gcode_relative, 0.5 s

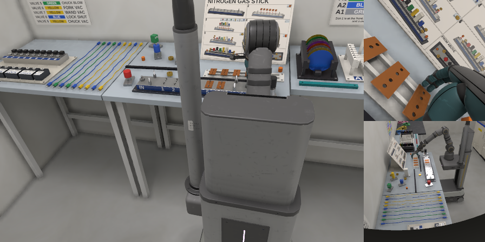R 542 60 869, 3 0 -100, 100 0 3, 66, tips 13 0 104, 18 79 105, 3 79 106. Base. Camera -615 -11 1509, 74 27 -62, 27 -96 -9

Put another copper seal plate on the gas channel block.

G91 G1 X-0.3 Y0.0 Z-0.3 A0.0 B0.0 C0.0 S52.2
M100 (thumb) 0.2 8.5 0.1
M100 (index) 0.0 -8.1 0.1
M100 (middle) 0.0 -6.9 0.0
